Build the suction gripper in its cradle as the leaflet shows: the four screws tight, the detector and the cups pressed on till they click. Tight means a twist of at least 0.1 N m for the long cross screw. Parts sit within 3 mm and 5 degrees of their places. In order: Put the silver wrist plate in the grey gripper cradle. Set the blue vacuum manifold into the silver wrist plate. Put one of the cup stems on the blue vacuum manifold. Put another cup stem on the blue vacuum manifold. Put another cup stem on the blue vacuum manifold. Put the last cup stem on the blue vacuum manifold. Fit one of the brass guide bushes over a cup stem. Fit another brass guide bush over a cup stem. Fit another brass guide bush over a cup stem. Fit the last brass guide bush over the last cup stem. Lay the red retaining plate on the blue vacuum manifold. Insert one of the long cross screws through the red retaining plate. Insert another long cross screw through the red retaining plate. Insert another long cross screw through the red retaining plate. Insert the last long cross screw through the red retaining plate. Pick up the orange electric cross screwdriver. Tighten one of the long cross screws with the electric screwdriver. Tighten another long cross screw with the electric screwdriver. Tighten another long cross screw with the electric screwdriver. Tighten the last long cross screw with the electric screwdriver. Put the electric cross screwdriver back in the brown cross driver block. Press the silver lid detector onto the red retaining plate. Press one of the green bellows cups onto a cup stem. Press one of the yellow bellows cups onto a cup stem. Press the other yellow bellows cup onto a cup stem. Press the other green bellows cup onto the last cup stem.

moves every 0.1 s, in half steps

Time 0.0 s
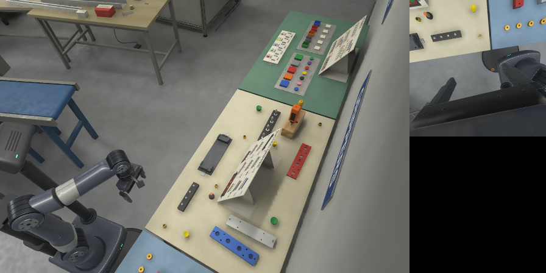C553 R401758376500600500461500408110e329702332

R500500498
R500494498
R498482498e500484500
R498468498e500466500
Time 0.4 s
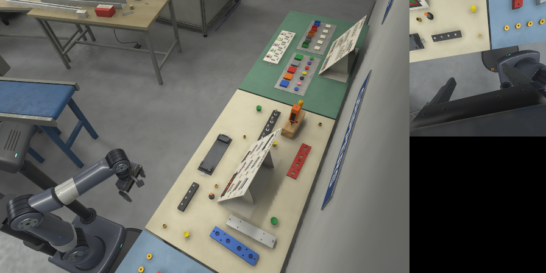C553 R401756376500600500461500408110e329701332

R498454498e500456500
R500446498e500456500
R500448498e500458500
R500456498e500458500
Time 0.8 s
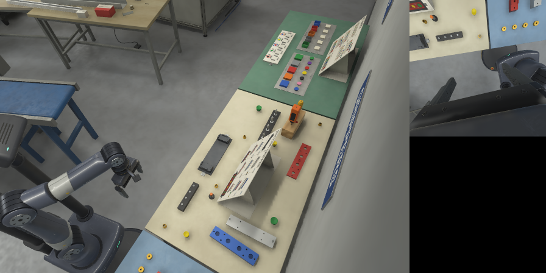C553 R401744376500600500461500408110e329691332

R500458498e500458500
R498460498e500458500
R498460498e500458500
R500460498e500458500
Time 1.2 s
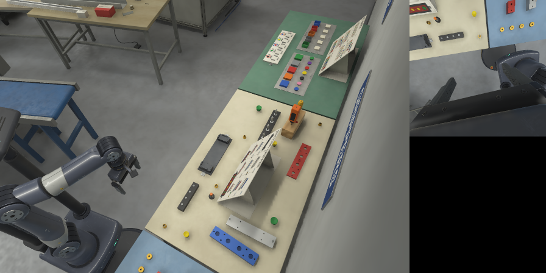C553 R401736376500600500461500408110e329682332

R500466498e500458500
R500480498e500468500
hold
hold
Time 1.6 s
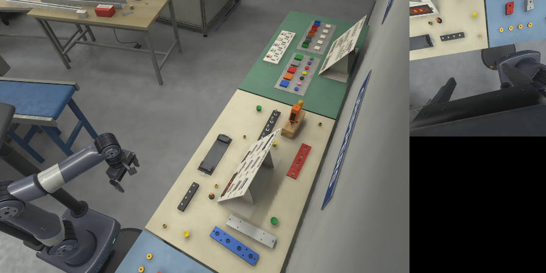C553 R401732376500600500461500408110e329676332

hold
hold
hold
B499502500
B497509500
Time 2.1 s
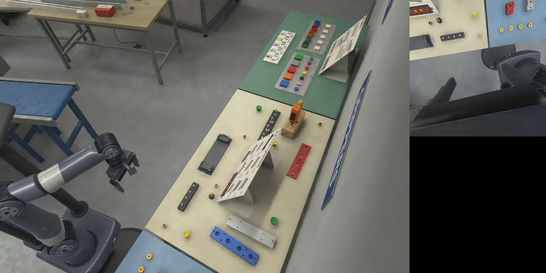C553 R401732376500600500461500408110e329676333

B493518500
B489528500
B485537501
B482544501
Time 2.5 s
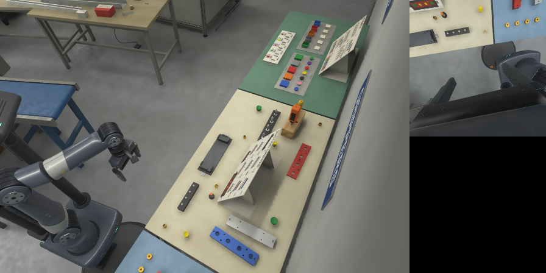C553 R401732390500600500462501408110e329676344

B480551501
B478557500
B476561501
B475562501
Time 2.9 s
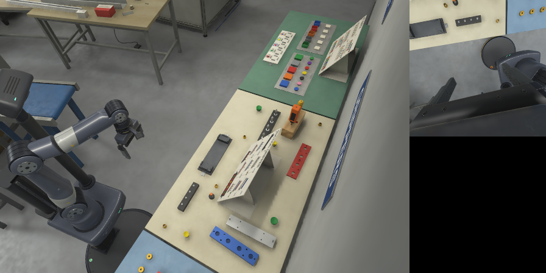C553 R401732418500600500462500408110e329676370

B475564501
B475563501
B476561501
B478557500
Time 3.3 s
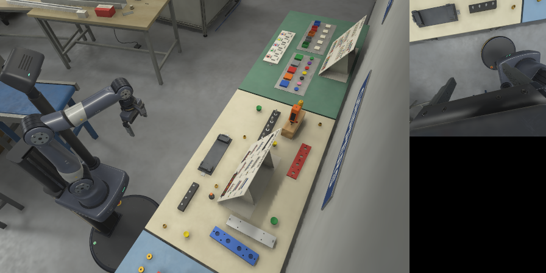C553 R401732447500600500462500407110e330676399

B480552500
B482545501
B485538501
B488530500
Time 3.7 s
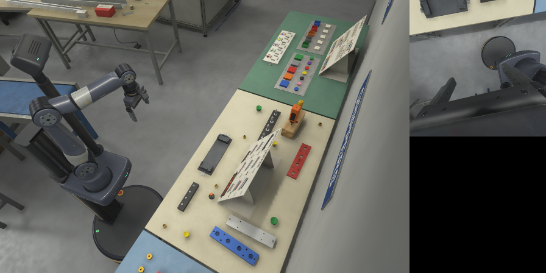C553 R401732467500600500462500407110e330676421

B492520500
B496510500
B502505500
B512508501
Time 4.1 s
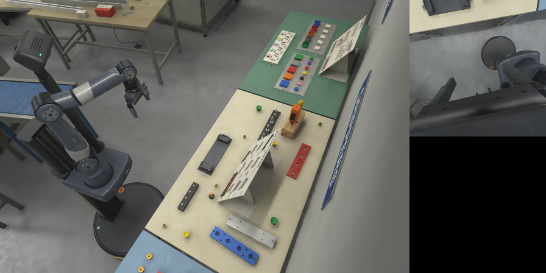C553 R402732471500600500462500407110e330676427

B524517501
R506502501 B534526501
B541531501
B547535501
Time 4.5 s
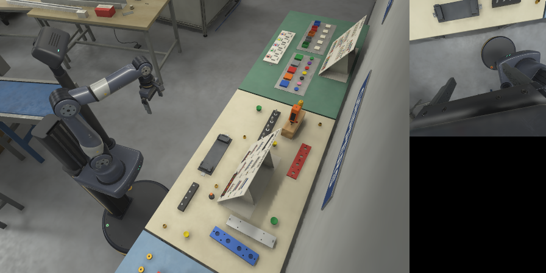C553 R421732476500600500462500407110e346676431

B548535501
B547535501
B542531501
B534526501
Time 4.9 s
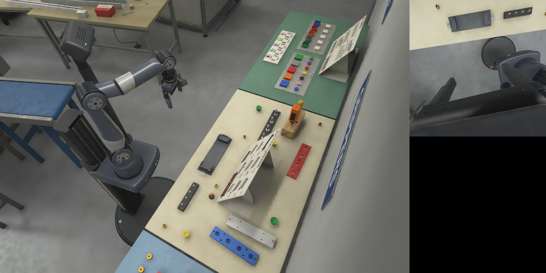C553 R445732483500600500463500407110e370676438

B524518501
B513509501
hold
hold
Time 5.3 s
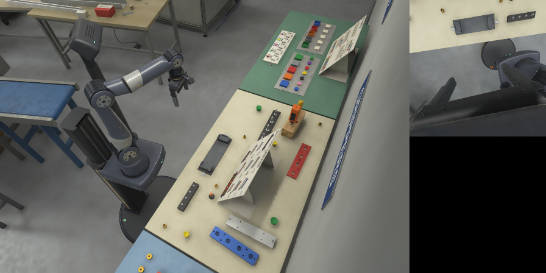C553 R450732484500600500463500407110e378676440

hold
hold
hold
hold
R500498496
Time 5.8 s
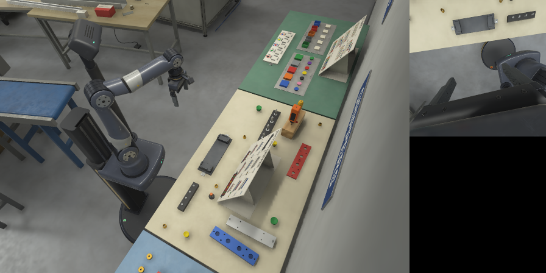C553 R450732484500600500463500407110e378676440

R504492485
R511486469500500500474
R522482443
R535482420
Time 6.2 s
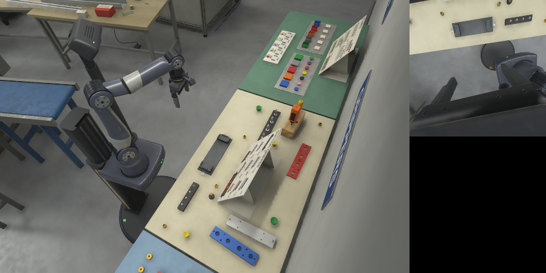C553 R452730478500600500463500407100e378676439

R543484404500502498500
R549486400
R551486402
R555490403
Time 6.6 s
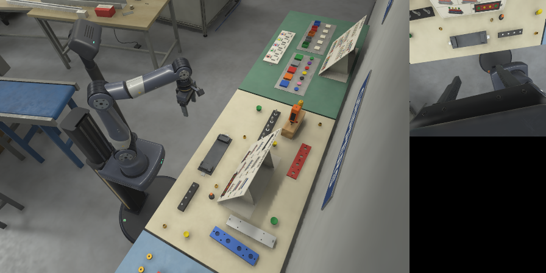C553 R463727458501600501462501407084e381676439

R557492403500502498500
R560496405
R562498406498502498500
R564502406
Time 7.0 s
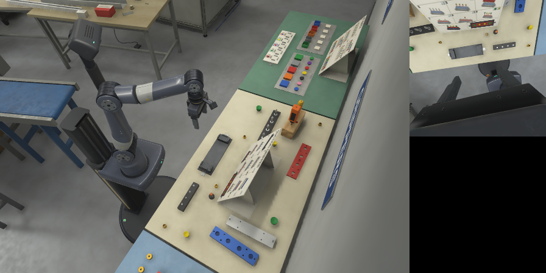C553 R476725438502600501461501408084e392677437

R564506406
R562510408498502498500
R560516407
R556522407
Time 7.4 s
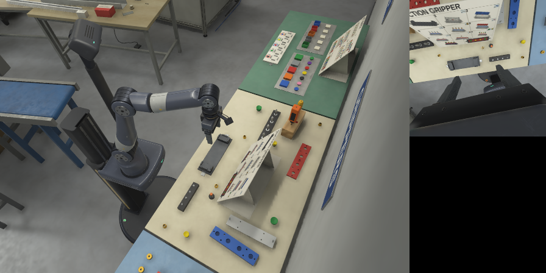C553 R488727420502600500460501408084e407682432

R552528406500502498500
R548532406500504498500
R545538404
R542544409498502498500
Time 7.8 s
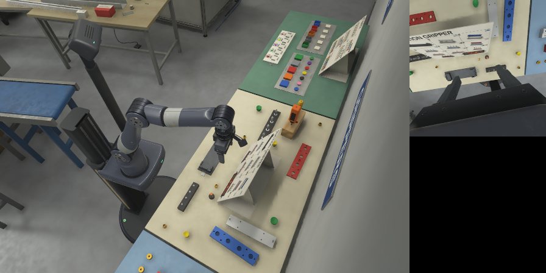C553 R501734397502600500459501409084e421690422

R538548409
R534552410498502498500
R532558412498504498500
R529562418
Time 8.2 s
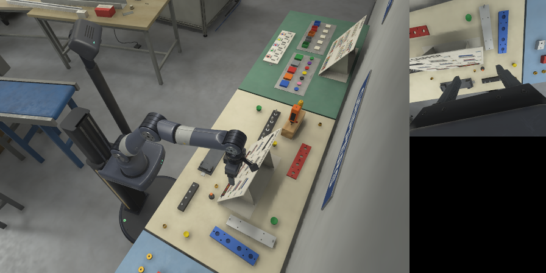C553 R508744380503600499457501410084e431701412

R527568422500502498500
R528574424500502496500
R526578431498502496500
R523582437498504498500
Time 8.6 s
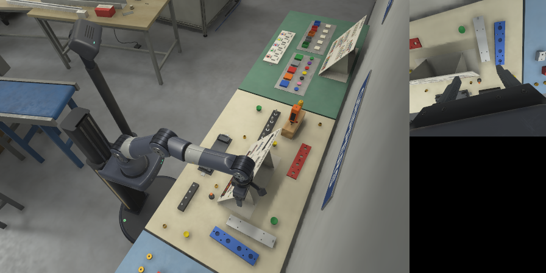C553 R515760363504600499456501410084e440714402

R522592445498504498500
R521596453498504498500
R518598464
R517602470500504496500
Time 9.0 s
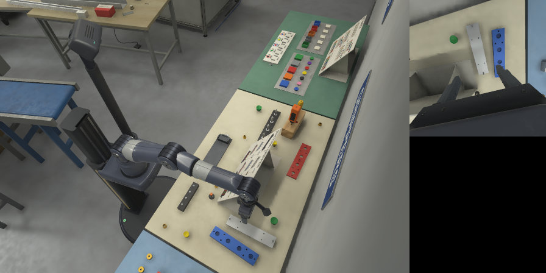C553 R521783351505600498453500412084e446729395

R514604478500504496500
R512604485498504498500
R509602491498504498500
R507596495
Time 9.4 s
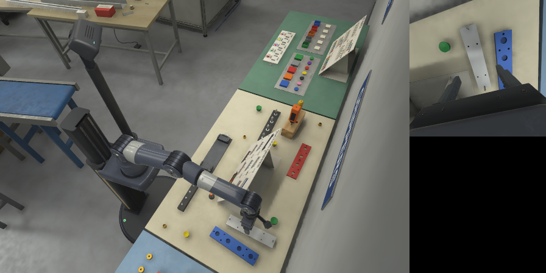C553 R524803347506600497451500413084e449739393

R502578498498502496500
R500564500
R500542502500502498500
R500530500
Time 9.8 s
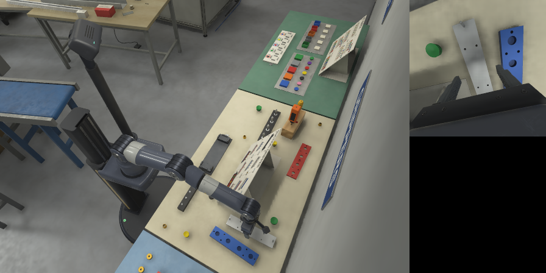C553 R525820347507600496449501414084e450744392

R498518500
R498508500
hold
hold
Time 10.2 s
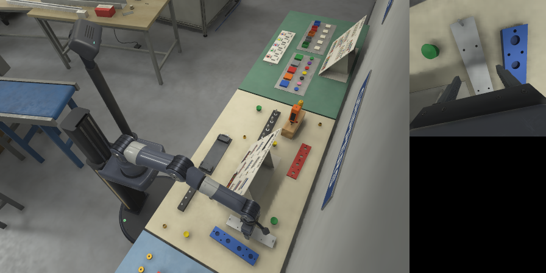C553 R525823347508600496449501414084e450746392

hold
hold
hold
R496496500
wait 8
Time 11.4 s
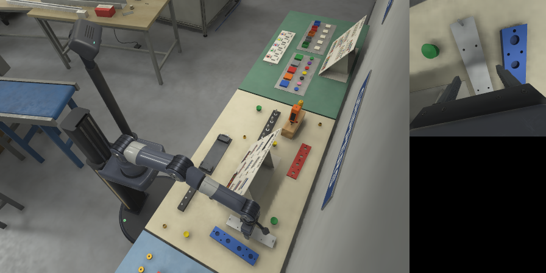C553 R525823347508600496449501414084e450745392

R496512504
R497528506500500500486
R496542504
R498544502
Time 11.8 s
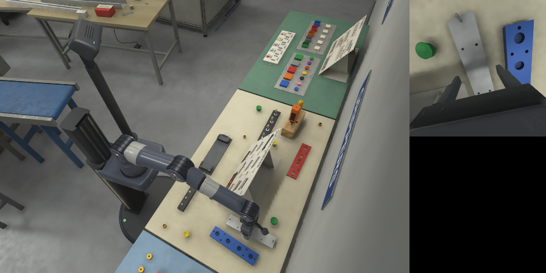C553 R525828348507600496449501414084e451747392

R498534500
R498518500
R498506500
hold
